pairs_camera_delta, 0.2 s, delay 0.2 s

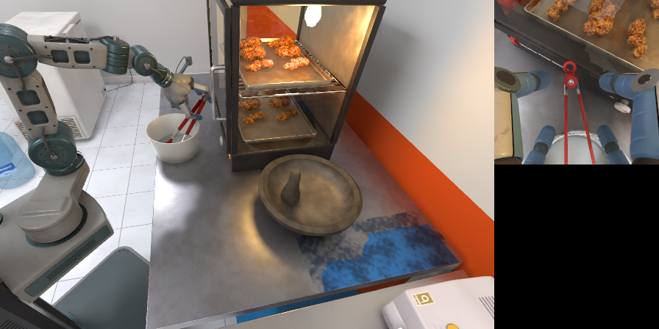R -184 -228 963, 48 29 83, 7 93 -37, 91, tips 0 -55 157, 51 0 157, 0 54 157, -56 0 157. Camera 670, 4 -72 -69

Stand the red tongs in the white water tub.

grip=-10 thumb thumb_x=+0 thumb_y=+5 thumb_z=+0 index index_x=-1 index_y=+0 index_z=+1 middle middle_x=+0 middle_y=-4 middle_z=+0 ring ring_x=+6 ring_y=+0 ring_z=+0
